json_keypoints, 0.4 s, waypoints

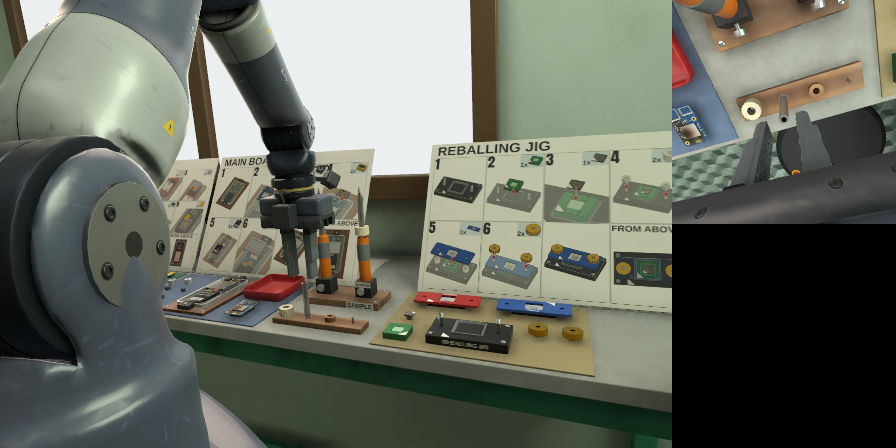R 440 303 94, 0 -1 -100, 39 -92 1, 25. Base. Camera 33 -290 313, 62 76 -20, 76 -64 -8
{"arm": {"points": [439.7, 304.3, 214.4, 430.8, 324.2, 94.2, 448.4, 282.7, 94.5]}, "base": [0.0, 0.0, 0.000]}

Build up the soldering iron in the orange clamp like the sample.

{"arm": {"points": [439.5, 304.0, 173.2, 430.5, 323.9, 53.1, 448.2, 282.4, 53.4]}, "base": [0.1, 0.1, 0.000]}
